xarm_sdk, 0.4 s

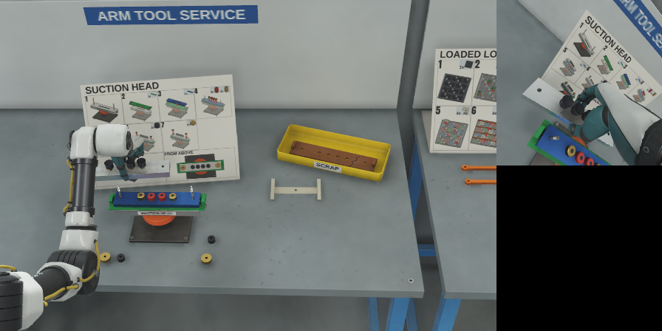R 624 -258 161, 0 1 -100, 100 7 0, 37, tips 15 21 124, 24 73 125, 7 73 125, -10 43 56, -22 41 51. Base. Camera -596 -686 1379, 71 6 -70, 4 -100 -5
arm.set_servo_cartesian([624.2, -258.3, 160.8, -180.0, -0.4, 94.2])
arm.set_gripper_position(332)
arm.move_thumb(14.8, 20.6, 124.3)
arm.move_index(24.3, 73.0, 125.3)
arm.move_middle(6.7, 73.2, 125.1)
arm.move_ring(-9.8, 43.0, 55.6)
arm.move_little(-21.8, 41.4, 50.7)
base.move(0.0, 0.0, 0.0)

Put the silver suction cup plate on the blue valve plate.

arm.set_servo_cartesian([578.1, -331.0, 185.4, -179.7, -0.1, 89.4])
arm.set_gripper_position(202)
arm.move_thumb(19.2, 60.7, 109.0)
arm.move_index(21.7, 51.1, 119.2)
arm.move_middle(5.0, 52.0, 117.0)
arm.move_ring(-9.9, 43.6, 55.3)
arm.move_little(-21.5, 41.6, 50.4)
base.move(0.0, -0.1, 0.0)
